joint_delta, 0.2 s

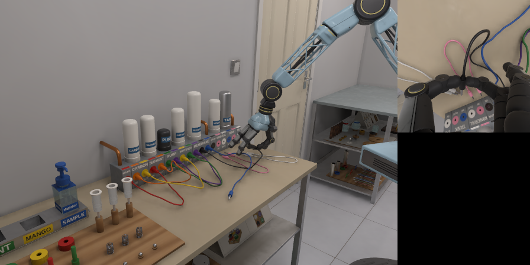R joints -39 32 19 109 -20 31 -20, 456 542 895, 11 14 -98, -2 99 14, 7, tips 0 -18 157, 30 95 176, 0 13 159, -30 108 170. Torso joints 451. Base. Camera -698 1157 1415, 91 -27 -33, -29 -96 0

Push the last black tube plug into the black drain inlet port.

R573527561485505438337493t500522486i500500500m500466475r500501500 T499 B500500500
